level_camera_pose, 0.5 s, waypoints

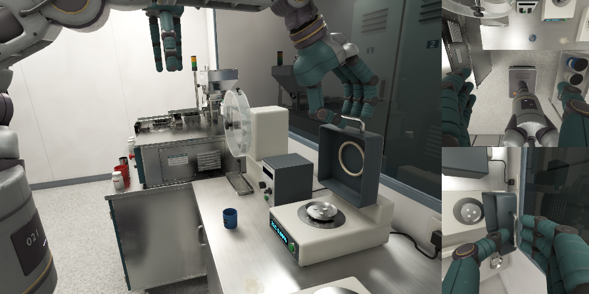R 347 144 692, 52 84 14, 81 -54 22, 25, tips 0 -29 232, 37 24 235, 0 24 235, -37 24 235. L -166 -24 868, 0 100 0, 23 0 -97, 202, tips 0 120 232, 37 -117 234, 0 -117 234, -37 -117 234. Camera 543, -2 30 95, 100 6 0
R587536423552584514581446522025t500500500i500500500m500500500r500500500 L459494467500600500523500403202t500500500i500500500m500500500r500500500

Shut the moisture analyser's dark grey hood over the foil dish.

R589539424553584514581445522009t500508500i500491500m500491500r500491500 L458494467
